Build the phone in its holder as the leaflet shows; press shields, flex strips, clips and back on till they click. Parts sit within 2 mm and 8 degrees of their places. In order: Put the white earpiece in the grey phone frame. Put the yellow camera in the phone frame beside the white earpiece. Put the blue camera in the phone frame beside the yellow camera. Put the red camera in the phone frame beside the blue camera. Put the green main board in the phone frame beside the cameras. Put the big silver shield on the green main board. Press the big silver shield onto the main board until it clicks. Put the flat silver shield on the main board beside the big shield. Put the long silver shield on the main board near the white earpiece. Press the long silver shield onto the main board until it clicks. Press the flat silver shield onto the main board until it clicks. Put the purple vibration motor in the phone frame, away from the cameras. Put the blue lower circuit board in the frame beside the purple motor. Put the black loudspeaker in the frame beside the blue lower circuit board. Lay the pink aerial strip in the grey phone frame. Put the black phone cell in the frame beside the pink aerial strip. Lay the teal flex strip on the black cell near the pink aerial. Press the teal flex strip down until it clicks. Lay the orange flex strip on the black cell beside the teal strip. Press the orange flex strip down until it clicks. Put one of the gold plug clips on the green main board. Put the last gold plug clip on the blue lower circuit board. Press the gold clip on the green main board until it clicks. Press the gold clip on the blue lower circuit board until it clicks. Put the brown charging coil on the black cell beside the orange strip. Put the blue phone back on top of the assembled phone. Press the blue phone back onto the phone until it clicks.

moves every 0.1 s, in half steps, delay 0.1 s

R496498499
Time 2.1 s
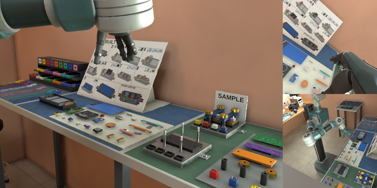C514 R476523460500600499569501573096t515488623i521606624m504606625r487607622l472604602e489486365

Rm500498500
Ri498500500m500481499r500489501l500498501
R498500501i496500500m500456485r500458494l502476507
Ri495500500m502445462r502437467l506446496
Rm502459456r503449447l507439468
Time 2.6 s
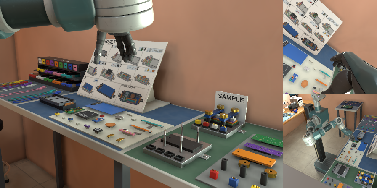C514 R476523460499600499569501573092t515488623i519606624m504584623r487590622l472598605e489486365

Ri498500500m502482469r502476456l505461455
Rr501496479l501489465
Rm500499494l500501484
Rm500500495r500500498l500501494
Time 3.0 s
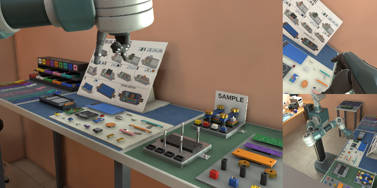C514 R476524460499600499569501573072t515488623i516605624m506544579r490539571l479538566e489486366

R498492499r500501496l501500497
R498478499e499482496
R496462499r500500498e501466498
R496452501r500500499e501458498
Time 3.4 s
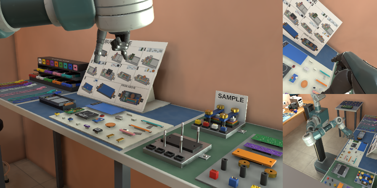C514 R477522460499600499569501573072t515488623i516605624m506544574r490540567l479539560e489485365

R496454501e501458498
R498460499e499458496
R498474499e499470496
hold
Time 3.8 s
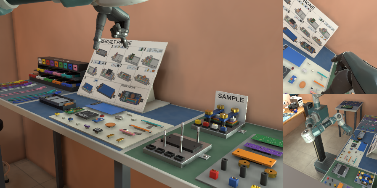C514 R476512460499600499569501573072t515488623i516605624m506544574r490540566l479539560e489475366

hold
hold
hold
hold
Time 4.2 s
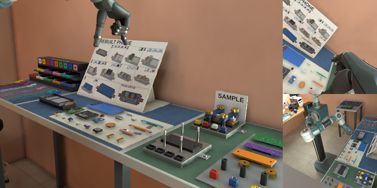C514 R477511460499600499569501573072t515488623i516605624m506544574r490540566l479539560e489474365

B500504500
B499515500
B498531500
R490498505 B497544501
B497550501
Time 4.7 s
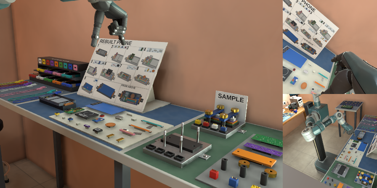C514 R473511463499600500569501573072t515488623i516605624m506544574r490540566l479539560e484474370

B497545501
B497532500
B499514500
hold
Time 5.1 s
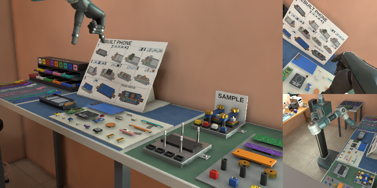C514 R456511478500600499568501573072t515488623i516605624m506544574r490540566l479539560e469474382

hold
hold
hold
hold
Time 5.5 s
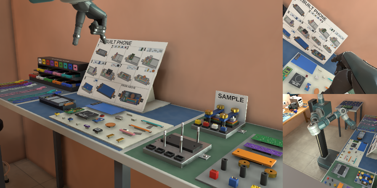C514 R458511476499600500569501573072t515488623i516605624m506544574r490540566l479539560e469474381

hold
hold
hold
hold
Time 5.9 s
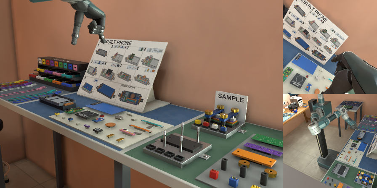C514 R457511477500600499568501573072t515488623i516605624m506544574r490540566l479539560e469474382

R507504498498492499500t500502501i500498501
R518510497496482499500t500507501i500493501
R529518494497476497500t500512501i500488501
R536522492497476497500t500514501i500488500
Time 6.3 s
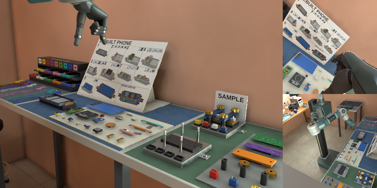C514 R459512476500600498564502577068t515490623i516602625m506544574r490540566l479539560e469475380

R538524492497474497500
R538522492497474497500i500492490
R538524492494474498500t500501497i500489483
R540524491494474498500t500504493i500489484
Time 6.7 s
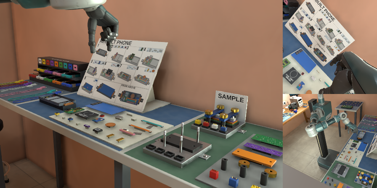C514 R468517474502600495548503588047t515504625i516588624m506544574r490540566l479539560e468478374

R540524493497474497500t501510486i501490491
R538522491497474497500t500510484i501490498
R538522491497474497500t500510488i501489500
R538524492495474496500t501510494
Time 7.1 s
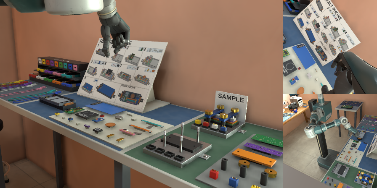C514 R477523472505600492530506595030t516514612i516573608m506544574r490540566l479539560e468481371

R540524493495474496500t501510498i501494500
R538524492494474498500t501510499
R538522492497474497500t501508500
R538522492497474497500t500504500i500499499e503504505
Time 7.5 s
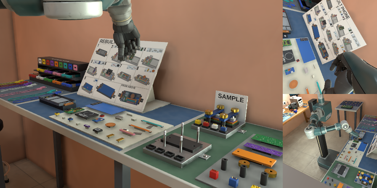C514 R486528470508599490512509599014t517525606i518564608m506544574r490540566l479539560e468483371

R536522492495474496500t500502498i501491496m500500499r500501499l500500498e503504509
R531518495495476496500t500498500i500499500m500500501r500501500l500500499e504504514
R523514494496480499500t500501500i500500501m500500501
R514508496498484499500t501510497i501494497m500500499r500500499l500500499
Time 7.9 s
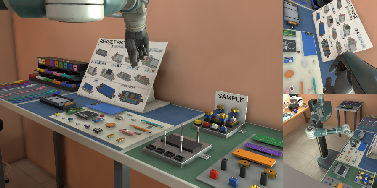C514 R494533469511599488493512599007t517530605i518559606m506543574r490540566l479539559e468484373

Rt500502500i499502500m501500500r500499500l500500501
Ri499503501m501500500
Rt500496502i499505502m500500501r500500501
hold
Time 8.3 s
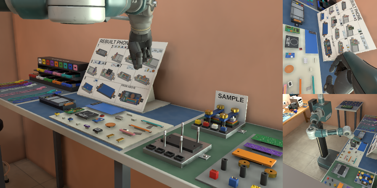C514 R496534468512599488486513598002t518534605i518559606m507543574r490540566l479539559e469484374

R498498499
hold
hold
R496498499
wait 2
R496498501498498499500
hold
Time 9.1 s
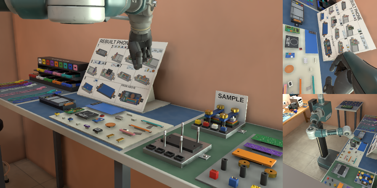C514 R496534468512599488486513598007t518531606i518562608m506543574r490540566l479539560e469484374

R495506490502500501500
R493522473503504503500
R491546453505506506500
R487570438506506508500
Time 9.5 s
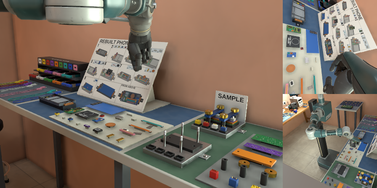C514 R496536466511599489486513598007t518531606i518562608m506543574r490540566l479539560e468485372

R486586427508508509500
R487592425508508509500
R486592429508506509500
R485586437506506508500
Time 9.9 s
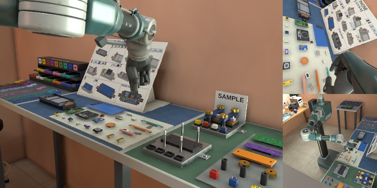C514 R493553451505600494491507599007t518531606i518562608m506543574r490540566l479539560e463490358

R488572448505506506500
R492558462505504504500
R495538475
R497516491502502501500
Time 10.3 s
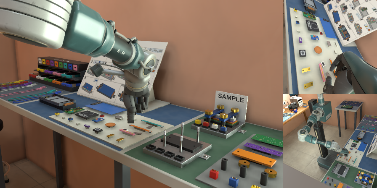C514 R491569440500600498495502600007t518531606i518562608m506543574r490540566l479539560e459492350

R496502499
hold
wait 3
R495498503
hold
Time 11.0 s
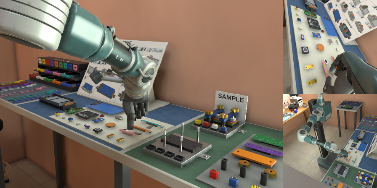C514 R491572439500600499495501600007t518531606i518562608m506543574r490540566l479539560e459492349

hold
hold
Rt504502501i499504502m500500501
Rt524514502i498521509m499501515r500499505l500500501
Rt541530495i501552507m497530546r498507532l500500514
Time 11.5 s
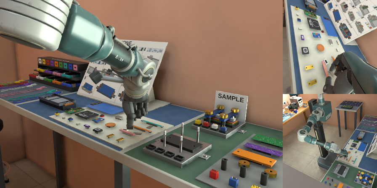C514 R490572439500600499495501600007t518532607i518563608m506543574r490540566l479539560e459492350

Rt542546482i504567493m495583543r494547553l493522540
Rt522553470i509556481m499601514r490592534l483565536
Rt496547469i508526485m501576485r490594500l481577513
Rt491527480i506509492r499560478l485558489
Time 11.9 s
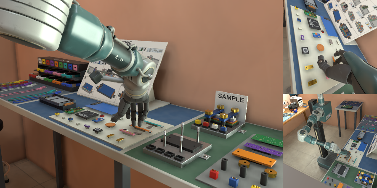C514 R490572439500600499495501600034t568576593i521632607m502617625r483584621l473561601e459492350

Rt496510491i503501499m501506495r502521484l495519490
Rt500497504i502494506m500480512r503495503l498504496
Rt494488514i502484514m500424514r504446521l503478512
Rt483482519i503479516m501397476r507403496l513438505
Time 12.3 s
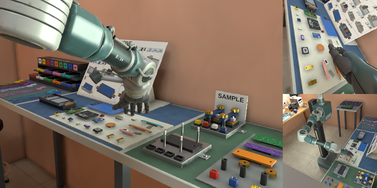C514 R490572439500600499495501600025t561601574i527639602m504643612r482641602l458615592e459492350

Rt477481514i502478514m501421442r507410455l519423473
Rt481488507r505451441l515446455
Rt489496501i500491504l507484460
Rt496498500m500501493l503500484
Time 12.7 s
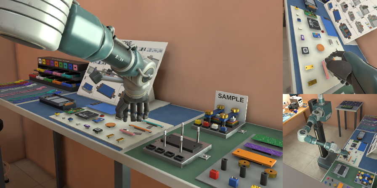C514 R490572439500600499496501600000t537581594i529614620m505540571r490537573l476537574e459492350

Rt499498501r500501495l501501494
R496500499504500501500t499497501m500500499l501500496
R497506497514500502500l500500498
R498514491523500501500r500500499l500500499
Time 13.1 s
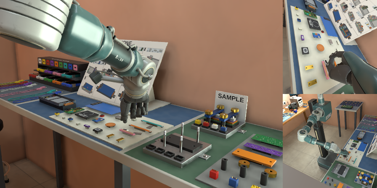C514 R490572439499600500495500600000t533579594i529610621m505541564r490538560l478537556e458492349

R498520487527500500500
R497522489527500500500
R497522489527500502500
R498516491525500501500
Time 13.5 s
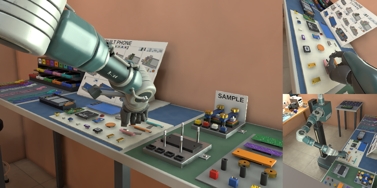C514 R490576438499598518495482598000t533578595i529610621m505540564r490538559l478537555e456493346

R500510494521500500500
R499510498515500500500
R498518499
R496520501
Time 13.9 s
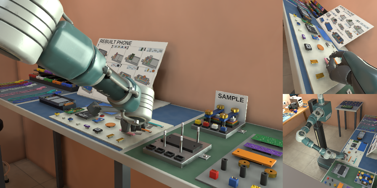C514 R490579437498595532496468595000t533578595i529610621m505540564r490538559l478537555e455495345

R498514501
R496508501
R493504502
R489502507i499498501e496512499
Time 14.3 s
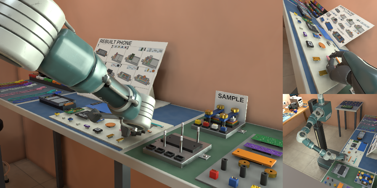C514 R490582437498594533496467594000t533578595i529611621m505540564r490538559l478537555e455498346

R483502514
R479502515
R478502516i500497501
R482502511
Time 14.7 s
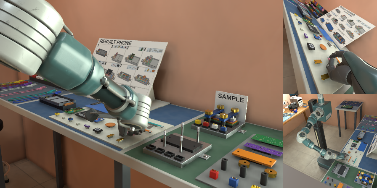C514 R488582439498594533496466594000t533578595i528612621m505540564r490538559l478537555e455499345

R488502507e498508499
R493498502i501496502e497508497
R496494501e497504497
R496486501e497496495
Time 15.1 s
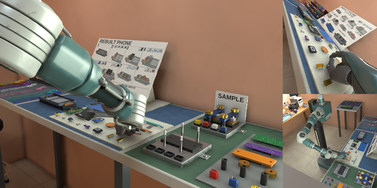C514 R486582441498594533496467594000t533578595i528611621m505540564r490538559l478537555e455500345

R496476501i500497501e495492490
R496474505496506499500i500499500e497486491
R495480511488516498500i500502499
R494486521485522500500
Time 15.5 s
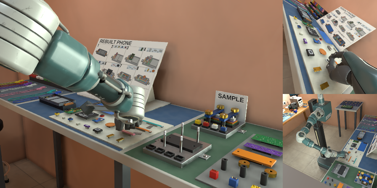C514 R486578441499595532497468595000t533578595i529607622m505540564r490538559l478537555e454498344

R493486525487522500500
R493486523487520502500
R492484521487518502500
R491486524487518502500
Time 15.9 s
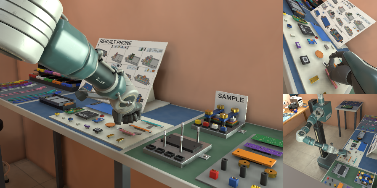C514 R485576445502598522512478597000t533578595i529609622m505540564r490538559l478537555e455495345

R490486526487520502500
R492486527487522502500
R492484527484526504500
R491484529482532505500
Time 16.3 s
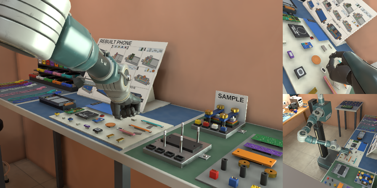C514 R484573450503599512526488596000t533578595i529609622m505540564r490538559l478537555e458495349

R495486524484530506500
R497488518486522504500
R497492510493514504500
R495496503498506501500
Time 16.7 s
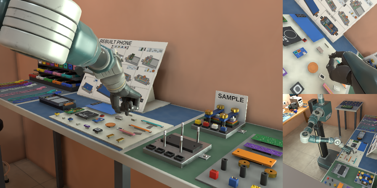C514 R484571454500600500545500590000t533578595i529609622m505540564r490538559l478537555e460498355

hold
R496500499
hold
hold
R498500501
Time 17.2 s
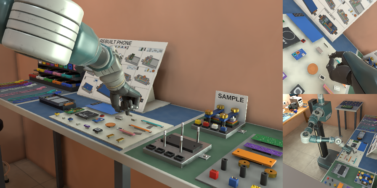C514 R483570455499600499547501588000t533578595i529609622m505540564r490538559l478537555e461498355

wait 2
R496500499
Rt500496505i498500500
Rt498478520i494499501m501501502r500500501
Rt492445532i490498502m501501505r500501503l500501501
Rt487428525i490496502m501501507l501501501
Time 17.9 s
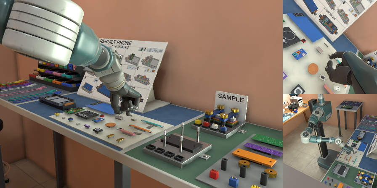C514 R483571455499600499547501588000t532566607i525609622m506541565r490538559l478537555e461498355

Rt485432508i492496501r500502505l501501504
R498498501t489457497m500502505r500501504
hold
Rl500501501
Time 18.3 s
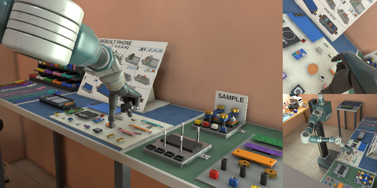C514 R483571455499600499547501588068t516491624i516605624m506542573r490539565l479538559e461498355

Rm500501501r500501501
Rt500507501i500490502
R498500499t500513501i500484501
Rt500515500i500483495
Rt500512495i500487489
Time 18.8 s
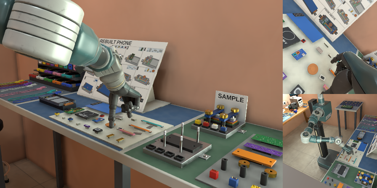C514 R483571455500600499547501588060t515495624i515596625m506543574r490540566l479539559e461498355

R496500501t500511489i501488484
Rt500512484i501490488
Rt500510487i501490494
Rt501512492i501491498
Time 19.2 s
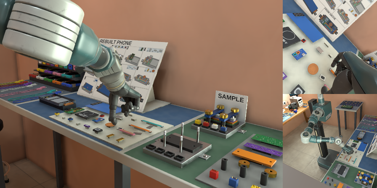C514 R483571455499600499547501588034t516512614i516577609m506543574r490540566l479539559e461498356

Rt501510497i501488500
R498498499t502511499i501495500
Rt501508500i501495500
Ri500497500
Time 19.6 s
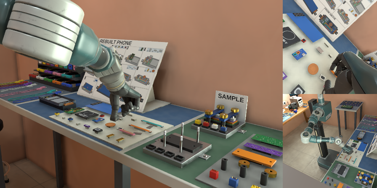C514 R483571455499600499547501588015t517525606i517565608m506543574r490540566l479539559e461498356

Rt499500500i500499499
Rt500503497i501491496m500500499r500500499l500500499
Rt500499500i500499500m500500501r500500501l501500500
Rt501503499i501497499m500501500r499500500
